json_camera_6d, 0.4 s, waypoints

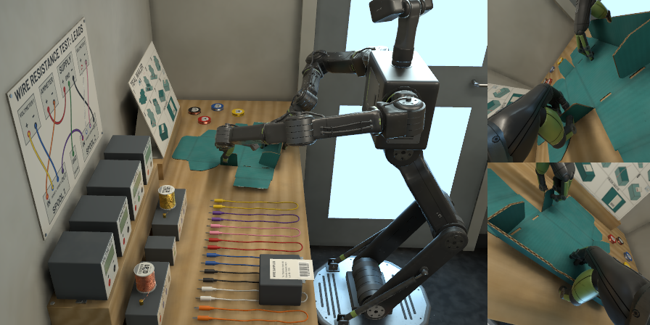R 132 -63 2077, 2 85 53, -99 -6 13, 63, tips 14 22 124, 20 107 124, 3 94 121, -13 106 121, -29 104 102. L -65 -18 1962, -19 69 70, -16 68 -72, 0, tips 18 -35 107, 20 -49 106, 6 -46 68, -10 -40 58, -21 -40 53. Base. Camera 1051, 0 -85 -53
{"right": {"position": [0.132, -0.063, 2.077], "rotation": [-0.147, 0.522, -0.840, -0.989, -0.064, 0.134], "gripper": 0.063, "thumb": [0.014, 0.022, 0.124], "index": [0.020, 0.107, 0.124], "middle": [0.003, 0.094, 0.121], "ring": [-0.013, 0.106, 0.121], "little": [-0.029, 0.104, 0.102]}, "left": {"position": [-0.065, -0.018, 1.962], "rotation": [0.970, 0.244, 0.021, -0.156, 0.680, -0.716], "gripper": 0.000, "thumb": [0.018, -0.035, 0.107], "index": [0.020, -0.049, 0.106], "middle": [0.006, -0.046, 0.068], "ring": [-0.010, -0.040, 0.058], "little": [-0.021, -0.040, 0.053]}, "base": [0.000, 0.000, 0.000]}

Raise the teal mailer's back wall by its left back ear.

{"right": {"position": [0.139, -0.050, 2.086], "rotation": [-0.150, 0.526, -0.837, -0.986, -0.015, 0.167], "gripper": 0.049, "thumb": [0.016, 0.023, 0.124], "index": [0.021, 0.102, 0.125], "middle": [0.004, 0.091, 0.123], "ring": [-0.013, 0.107, 0.121], "little": [-0.029, 0.105, 0.102]}, "left": {"position": [-0.066, -0.017, 1.964], "rotation": [0.970, 0.243, 0.021, -0.155, 0.681, -0.716], "gripper": 0.000, "thumb": [0.020, -0.052, 0.096], "index": [0.022, -0.038, 0.098], "middle": [0.006, -0.046, 0.063], "ring": [-0.010, -0.041, 0.057], "little": [-0.021, -0.041, 0.051]}, "base": [0.000, 0.000, 0.000]}
